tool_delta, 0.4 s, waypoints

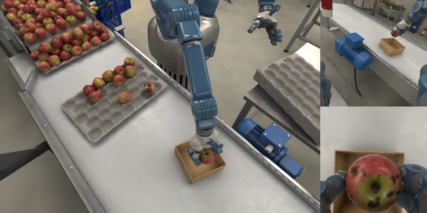R 162 746 288, 14 93 -35, -92 -1 -38, 53, tips 0 -40 116, 16 37 118, -15 34 118. L 476 612 815, -22 26 -94, -94 -33 13, 115, tips 0 72 116, 15 -71 117, -15 -71 117. Camera 903, -1 83 56, 100 1 0

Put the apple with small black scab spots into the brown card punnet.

R500492518502501499485t500507499i500494499m501494499 L500501499500500500500
